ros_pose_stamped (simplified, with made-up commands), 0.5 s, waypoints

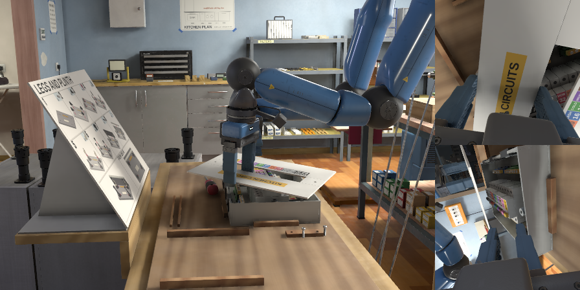R 472 -75 117, 0 93 -37, 0 -37 -93, 24. L 550 219 123, 4 -7 -100, -53 -85 4, 79. Base. Camera 645 1301 414, -4 -98 -20, -100 5 -1
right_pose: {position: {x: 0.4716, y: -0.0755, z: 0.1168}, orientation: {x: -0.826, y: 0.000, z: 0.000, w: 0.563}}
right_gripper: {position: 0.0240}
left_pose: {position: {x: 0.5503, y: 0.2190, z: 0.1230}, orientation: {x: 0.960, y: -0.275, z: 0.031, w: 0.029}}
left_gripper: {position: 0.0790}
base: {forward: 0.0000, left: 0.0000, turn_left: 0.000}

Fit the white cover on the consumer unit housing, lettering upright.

right_pose: {position: {x: 0.4717, y: -0.0758, z: 0.1166}, orientation: {x: -0.826, y: 0.000, z: 0.000, w: 0.563}}
left_pose: {position: {x: 0.5452, y: 0.1450, z: 0.1274}, orientation: {x: 0.843, y: -0.535, z: 0.026, w: 0.049}}
left_gripper: {position: 0.0691}
base: {forward: 0.0001, left: -0.0001, turn_left: 0.000}
